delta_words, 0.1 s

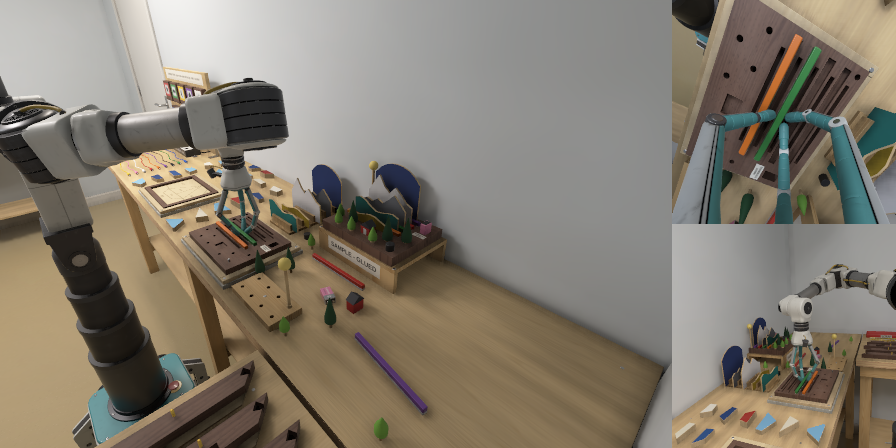R -287 505 889, -3 100 3, 79 0 62, 13, tips 0 -21 198, 9 4 198, -8 4 198. Base. Camera 554, -1 48 88, 100 2 0

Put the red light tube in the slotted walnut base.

R right 2 up 11 near 1 open 7t500497501i506504500m494503501 B500500500
